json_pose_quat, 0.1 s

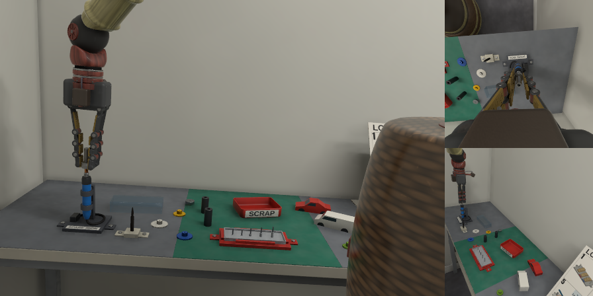R 810 15 968, 3 1 -100, 84 55 3, 19. Camera 97 529 1197, 54 -81 -21, -82 -56 7
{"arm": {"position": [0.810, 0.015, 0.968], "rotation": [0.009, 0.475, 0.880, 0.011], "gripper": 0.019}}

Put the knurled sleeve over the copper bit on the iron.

{"arm": {"rotation": [0.008, 0.440, 0.898, 0.011], "gripper": 0.010}}
